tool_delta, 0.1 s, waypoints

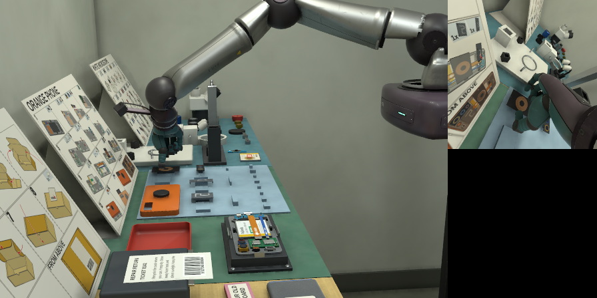R -169 385 1307, 0 100 0, -6 0 100, 31, tips 16 15 107, 16 79 108, 6 44 75, -9 40 66, -21 39 59. Base. Camera 406, -1 25 97, 100 2 0

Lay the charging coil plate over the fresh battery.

R500499514500500499501t500500500i500501500m500500500r500500500l500500501 B500501500
